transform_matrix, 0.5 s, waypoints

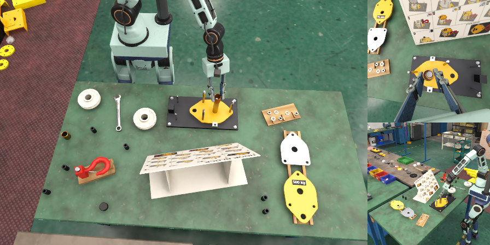R 323 406 160, 34 13 -93, 34 -94 -1, 31. Base. Camera 919 313 1096, -44 -4 -90, -6 100 -2
matrix: 0.876 0.337 0.344 0.323 0.310 -0.941 0.133 0.406 0.369 -0.010 -0.929 0.160; gripper: 0.031
base: 0.000 0.000 0.000

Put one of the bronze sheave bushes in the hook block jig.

matrix: 0.876 0.338 0.345 0.324 0.310 -0.941 0.134 0.406 0.370 -0.010 -0.929 0.113; gripper: 0.025
